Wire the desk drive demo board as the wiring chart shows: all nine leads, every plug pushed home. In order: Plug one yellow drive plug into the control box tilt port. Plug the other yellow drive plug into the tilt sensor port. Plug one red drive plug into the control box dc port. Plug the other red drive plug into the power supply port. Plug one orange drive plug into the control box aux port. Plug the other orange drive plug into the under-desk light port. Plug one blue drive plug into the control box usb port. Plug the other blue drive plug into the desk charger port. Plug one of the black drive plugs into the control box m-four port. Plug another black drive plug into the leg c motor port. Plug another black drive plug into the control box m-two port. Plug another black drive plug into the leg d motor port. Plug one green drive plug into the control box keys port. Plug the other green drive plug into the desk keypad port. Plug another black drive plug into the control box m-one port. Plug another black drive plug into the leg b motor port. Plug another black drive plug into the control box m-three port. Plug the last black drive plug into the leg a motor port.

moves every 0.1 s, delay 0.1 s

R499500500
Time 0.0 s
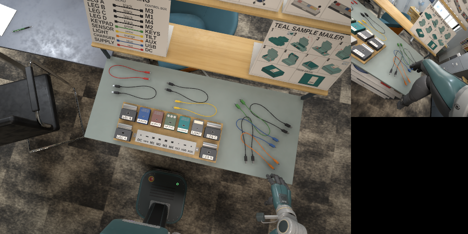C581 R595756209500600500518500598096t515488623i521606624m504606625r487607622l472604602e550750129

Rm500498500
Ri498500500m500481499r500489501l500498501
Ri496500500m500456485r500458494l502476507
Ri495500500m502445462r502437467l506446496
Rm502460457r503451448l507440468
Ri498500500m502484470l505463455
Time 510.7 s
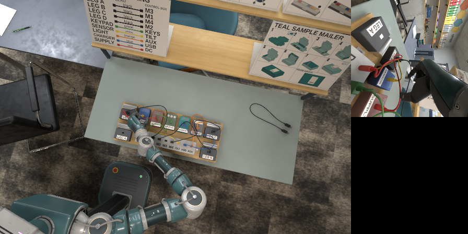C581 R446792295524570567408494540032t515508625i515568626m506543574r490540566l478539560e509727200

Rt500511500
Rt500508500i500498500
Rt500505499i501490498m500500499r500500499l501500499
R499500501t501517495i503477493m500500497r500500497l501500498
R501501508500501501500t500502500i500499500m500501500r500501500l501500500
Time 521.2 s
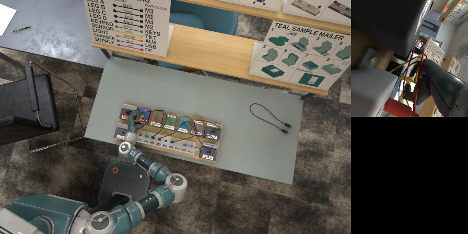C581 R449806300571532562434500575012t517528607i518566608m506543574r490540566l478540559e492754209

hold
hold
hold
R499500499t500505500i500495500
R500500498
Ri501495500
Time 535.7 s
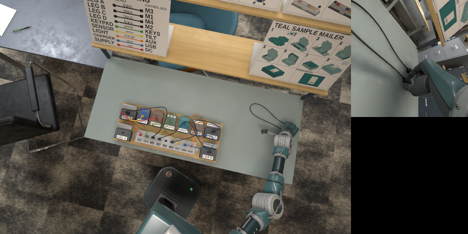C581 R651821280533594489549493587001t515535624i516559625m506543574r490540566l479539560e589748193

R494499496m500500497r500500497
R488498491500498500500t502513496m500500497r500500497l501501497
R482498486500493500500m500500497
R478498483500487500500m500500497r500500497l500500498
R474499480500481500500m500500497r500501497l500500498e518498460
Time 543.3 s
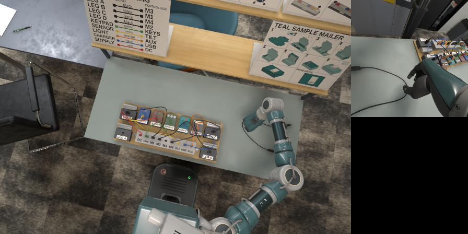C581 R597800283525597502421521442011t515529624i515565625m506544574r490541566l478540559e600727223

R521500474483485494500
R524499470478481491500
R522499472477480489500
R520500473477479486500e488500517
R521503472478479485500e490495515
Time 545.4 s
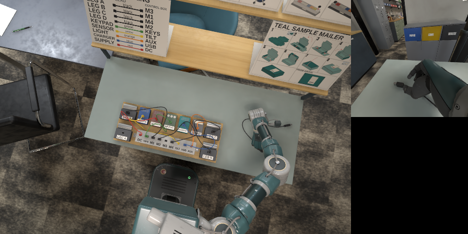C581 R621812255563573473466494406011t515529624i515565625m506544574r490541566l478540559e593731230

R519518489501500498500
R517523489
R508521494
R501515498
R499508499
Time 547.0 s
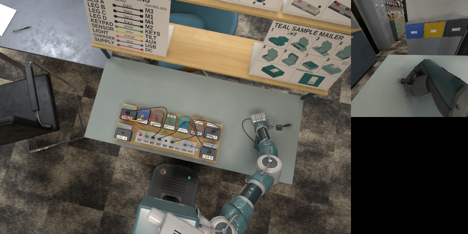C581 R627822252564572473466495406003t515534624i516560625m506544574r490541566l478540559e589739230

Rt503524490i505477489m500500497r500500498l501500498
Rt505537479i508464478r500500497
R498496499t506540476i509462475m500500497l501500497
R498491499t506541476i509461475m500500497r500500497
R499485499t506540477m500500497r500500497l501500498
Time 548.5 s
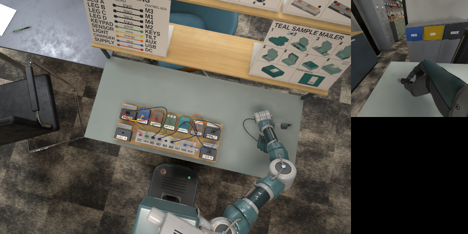C581 R627806252565572474465497406000t515537624i516557625m506545563r490542556l478542551e597729226

R493443514517518488500t504529486i506471485e513466491
R491446519519522487500t504528487e508468495
R489448524521526487500i505472486e504471498
R488451526522529487500
R488452527523531487500
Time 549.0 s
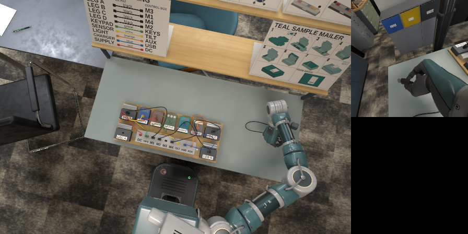C581 R624778262569566471437536431000t515537624i516557625m506545563r490543556l478542551e604711221

R489455526522532488500t504527488
R490456526521532491500
R491457525521533493500
R491458524520534494500
R491458523519535496500e498481500
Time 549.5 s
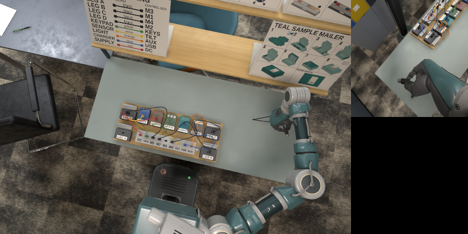C581 R619755276560568458423564494000t515537624i517557625m506545563r490543556l478542551e604702221

R491458523519535499500
R492457523519535501500
R494457521518535504500i504473487
R495456518517535507500
R496454514516535509500
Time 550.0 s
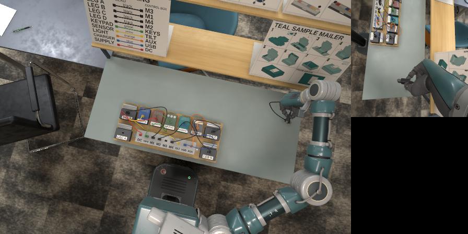C581 R614736287533582453438556554000t515537624i517557625m506545563r490543556l478542551e604694219

R497451510516535511500i504473486
R498449506515534514500e507489483
R500446502515533517500t505527488e508492481
R501444499514531520500e507495479
R502444496513529522500
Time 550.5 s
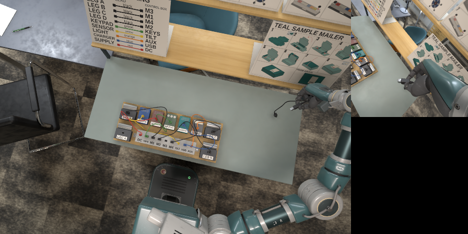C581 R612710293487595472477525594000t515537624i516557625m506545563r490543556l478542551e607688211

R502443496512526523500
R501443496511523523500
R501444496509519521500
R500447497508516520500
R499454498506511516500
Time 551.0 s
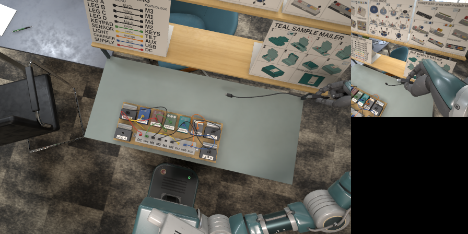C581 R613678293443581510519502598000t515537624i516557625m506545563r490543556l478542551e610686203

R499464498504507512500e496488502
R498479498502504506500
R498492498
hold
hold
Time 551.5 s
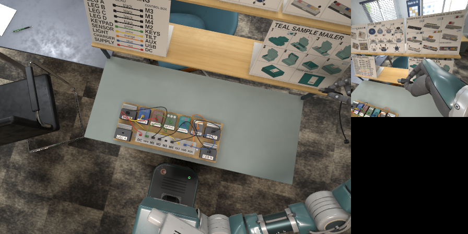C581 R613665293433572520528501596000t515537624i516557625m506545563r490543556l478542551e609682203

hold
hold
R497500498
R497500498
hold
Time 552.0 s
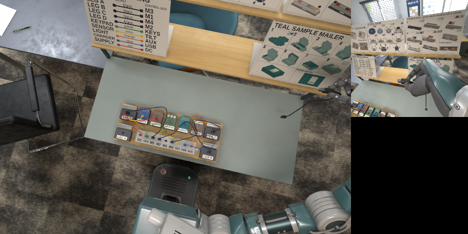C581 R613665293433572519528500596000t515537624i516557625m506545563r490543556l478542551e609682203

hold
hold
hold
hold
hold
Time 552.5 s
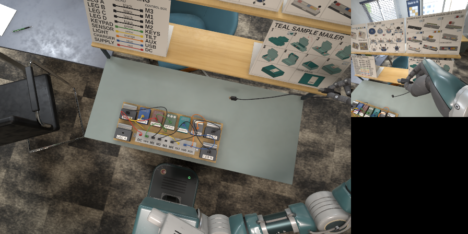C581 R612665293433572519528500596000t515537624i516557625m506545563r490543556l478542551e609682203

hold
B499503500
B497511500
Rt506527488 B494521500
B490531500
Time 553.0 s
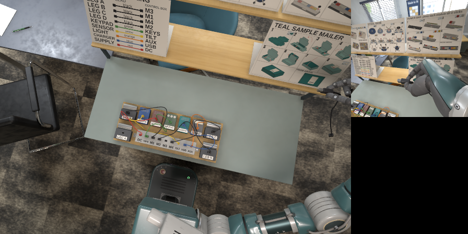C581 R612666293433571519528501596000t515537624i516557625m506545563r490543556l478542551e607682202

B488540500
B485547500
B484554500
B482559500
B481563500
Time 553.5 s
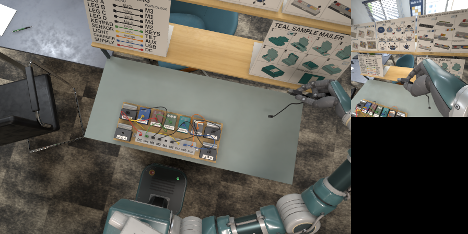C581 R585665291433572519528500596000t517536624i516557625m506545563r490543556l478542551e585682200

B480566500
B479568501
B479569501
B479567501
B481565500
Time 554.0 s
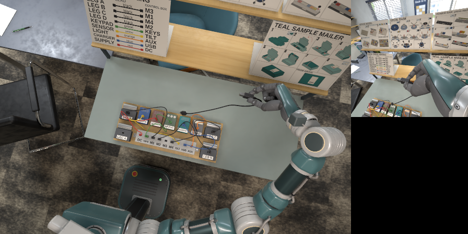C581 R552665289433572519528500596000t517536624i516557625m506545563r490543556l478542551e549682198

B482561500
B483556500
B485549500
B487542500
Rt502527488i505474487 B490534500
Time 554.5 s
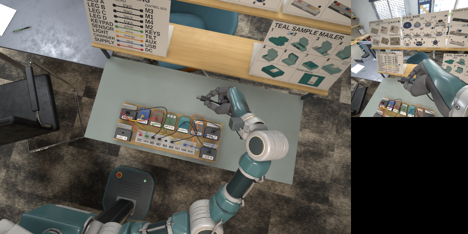C581 R517665286433572519528500596000t517536624i516557625m506545563r490543556l478542551e516682196

B492525500
B495516500
hold
hold
hold
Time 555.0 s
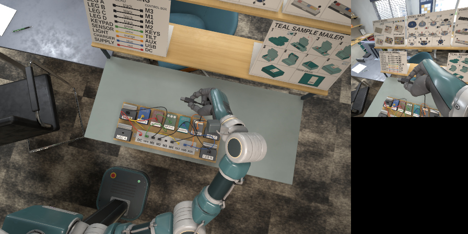C581 R508665285433572519528500596000t516536624i516557625m506545563r490543556l478542551e504682195

hold
hold
hold
hold
hold
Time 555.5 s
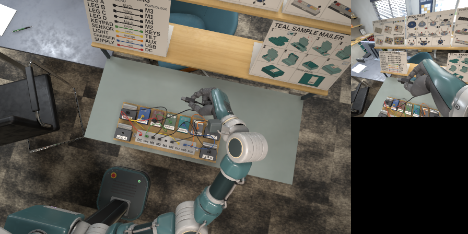C581 R508665285433572519528500596000t516536624i516557625m506545563r490543556l478542551e505682195

hold
hold
hold
hold
hold
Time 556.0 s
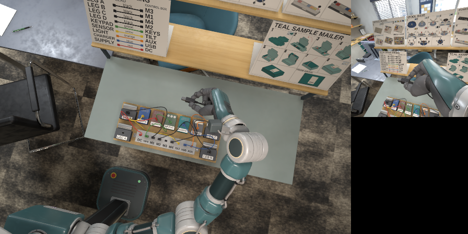C581 R508665285433572519528500596000t516536624i516557625m506545563r490543556l478542551e504682195

hold
hold
hold
hold
hold
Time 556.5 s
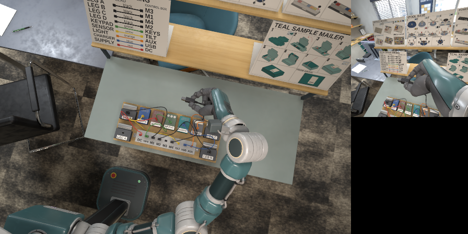C581 R508665285433572519528500596000t516536624i516557625m506545563r490543556l478542551e504682195

hold
hold
hold
hold
hold
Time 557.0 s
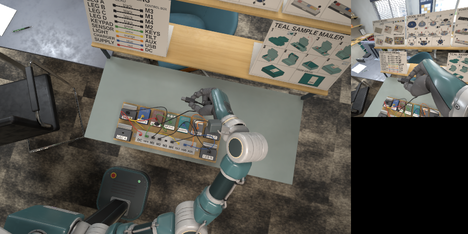C581 R508665285433572519528500596000t516536624i516557625m506545563r490543556l478542551e504682195

hold
hold
hold
hold
Rt501527488i505473486
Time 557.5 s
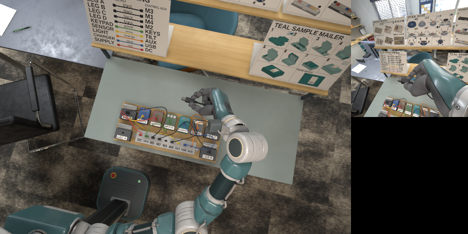C581 R508665285433572519528500596000t516536624i516557625m506545563r490543556l478542551e504682195

hold
hold
hold
Rt505527488
hold
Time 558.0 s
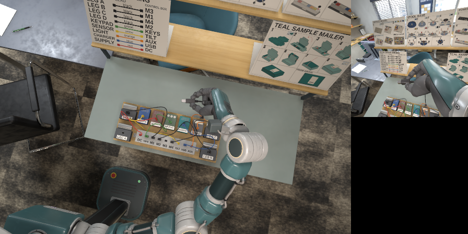C581 R508665285433572519528500596000t512537623i517557625m506545563r490543556l478542551e504682195

hold
Rt508526488
hold
hold
hold
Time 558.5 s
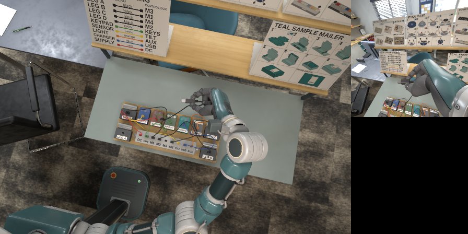C581 R508665285433572519528500596000t513536624i517557625m506545563r490543556l478542551e504682195

hold
hold
hold
Rt508527488i504474487
hold
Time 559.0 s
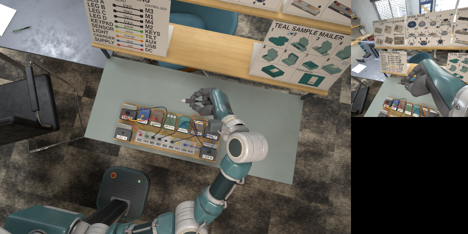C581 R508665285433572519528500596000t513536623i517557625m506545563r490543556l478542551e504682195

hold
hold
hold
hold
hold
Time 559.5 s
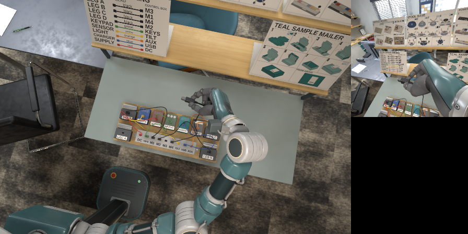C581 R508665285433572519528500596000t517536624i516557625m506545563r490543556l478542551e504682195

hold
hold
hold
hold
hold
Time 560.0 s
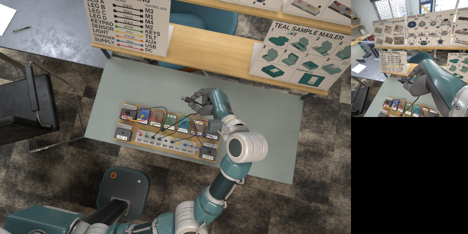C581 R508665285433572519528500596000t517536624i516557625m506545563r490543556l478542551e504682195

hold
Rt502527488
hold
hold
hold
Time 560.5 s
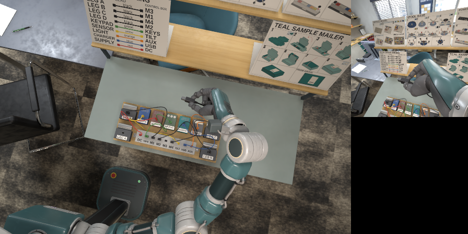C581 R508665285433572519528500596000t517536624i516557625m506545563r490543556l478542551e504682195

hold
hold
hold
hold
hold
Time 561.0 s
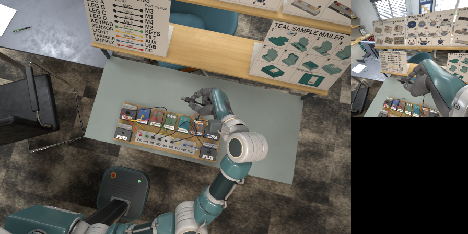C581 R508665285433572519528500596000t517536624i516557625m506545563r490543556l478542551e504682195

hold
hold
hold
hold
hold
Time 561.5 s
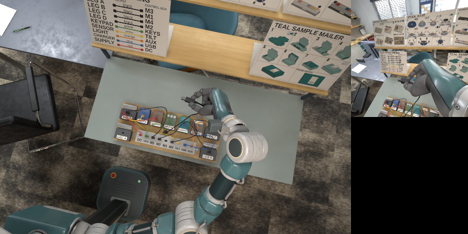C581 R508665285433572519528500596000t517536624i516557625m506545563r490543556l478542551e504682195

hold
Rt501527488
hold
hold
hold
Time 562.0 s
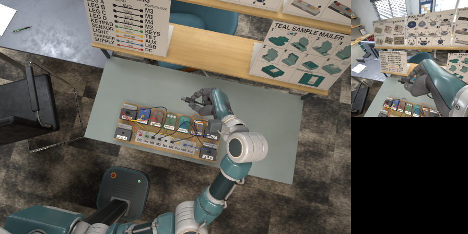C581 R508665285433572519528500596000t516536624i516557625m506545563r490543556l478542551e504682195

hold
hold
hold
hold
hold
